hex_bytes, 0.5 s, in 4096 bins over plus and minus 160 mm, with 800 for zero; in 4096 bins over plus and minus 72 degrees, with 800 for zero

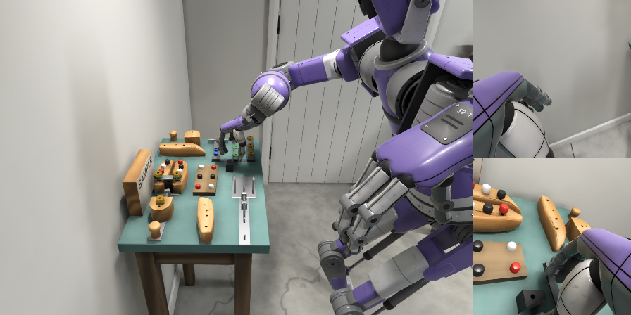R -13 517 869, -3 100 -4, -77 0 64, 48, tips 15 16 124, 24 79 126, 6 78 125, -10 41 66. L 172 242 266, 1 100 0, 99 -1 17, 96, tips 15 12 123, 21 -106 124, 4 -106 125, -13 -107 122. Base. Camera 573, 0 52 85, 100 0 0

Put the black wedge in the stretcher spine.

8368068278347F2BEF9A28018417FA8007C17FB8007C47FA800800800800800800800800800000800800800800800800800800800800800800800800800
